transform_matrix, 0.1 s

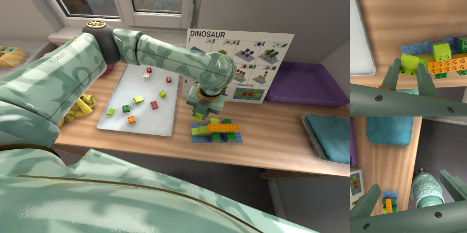R 417 -488 356, 0 0 -100, -85 -53 0, 110. L 424 0 106, -1 1 -100, -10 -100 -1, 31. Base. Camera 175 20 508, 46 15 -87, 31 -95 0
right matrix: 0.533 -0.846 0.000 0.417 -0.846 -0.533 -0.005 -0.488 0.004 0.002 -1.000 0.356; gripper: 0.110
left matrix: 0.995 -0.098 -0.006 0.424 -0.098 -0.995 0.008 0.000 -0.007 -0.007 -1.000 0.106; gripper: 0.031
base: 0.000 0.000 0.000

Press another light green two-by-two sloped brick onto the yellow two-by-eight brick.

right matrix: 0.533 -0.846 0.001 0.417 -0.846 -0.533 -0.003 -0.488 0.003 0.001 -1.000 0.356
left matrix: 0.998 0.068 0.003 0.440 0.068 -0.998 0.002 -0.052 0.003 -0.002 -1.000 0.108; gripper: 0.000
